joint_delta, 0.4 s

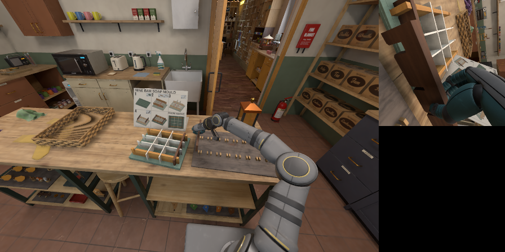R joints 41 58 80 85 -46 40 -60, 600 153 132, 48 -6 -87, 10 99 -1, 8, tips 14 30 103, 19 50 104, 4 51 102. Torso joints 523. Base. Head 5 39. Camera 26 165 646, 78 6 -63, 8 -100 0

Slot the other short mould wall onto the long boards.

R279452397421441481691492t500510497i499495499m500496498 B500500500 E499500
